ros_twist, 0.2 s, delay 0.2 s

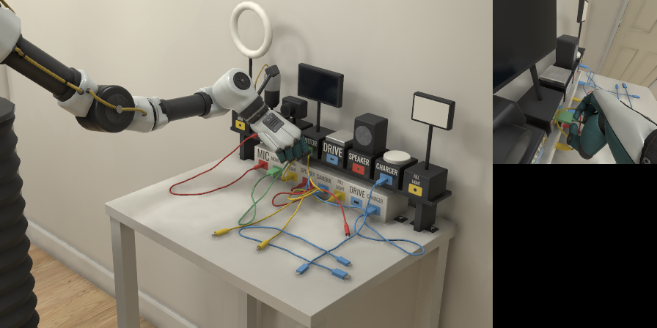R 597 -521 91, 45 -10 -89, -22 -98 0, 1, tips 17 33 108, 19 54 108, 7 44 65, -10 41 58, -21 41 53. Base. Camera -818 -1371 809, 75 52 -41, 58 -82 1

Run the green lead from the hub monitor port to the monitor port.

twist: {linear: {x: 0.004, y: 0.004, z: 0.008}, angular: {x: 0.00, y: 0.00, z: 0.00}}
gripper: {position: 0.000}
thumb: {thumb_x: 0.000, thumb_y: 0.000, thumb_z: 0.000}
index: {index_x: 0.000, index_y: 0.000, index_z: 0.000}
middle: {middle_x: 0.000, middle_y: 0.003, middle_z: -0.005}
ring: {ring_x: -0.002, ring_y: 0.005, ring_z: -0.006}
little: {little_x: 0.000, little_y: 0.001, little_z: -0.006}
cmd_vel: {linear: {x: 0.000, y: 0.000}, angular: {z: 0.00}}
